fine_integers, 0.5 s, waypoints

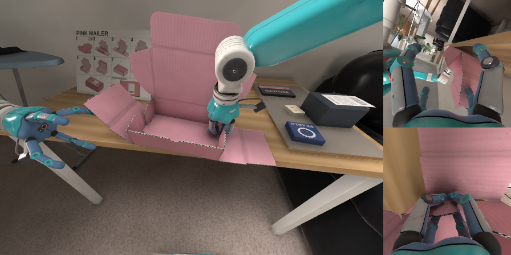R 473 -73 768, 20 -4 -98, -60 79 -15, 3, tips 0 -9 123, 9 0 123, 0 7 124, -7 0 123. L 366 271 830, -6 -95 -30, 34 27 -90, 120, tips 0 67 123, 66 0 123, 0 -67 123, -68 0 122. Base. Head 2 40. Camera 160 3 1035, 77 3 -64, 4 -100 0
47257,-7304,76787,-9587,27994,-1471,277,0,-903,12263,882,0,12307,0,714,12368,-730,0,12272,36590,27135,82994,4616,23716,-17531,12039,0,6678,12324,6649,0,12307,0,-6700,12300,-6832,0,12245,0,0,0,356,6945

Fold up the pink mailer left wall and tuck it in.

47317,-7356,75836,-9627,28011,-1590,0,0,-329,11907,-282,0,11769,0,-628,11650,240,0,11719,41697,21579,83143,9631,20071,-16457,12007,0,6635,12302,6646,0,12256,0,-6688,12274,-6632,0,12345,-9,-1,1,351,6938
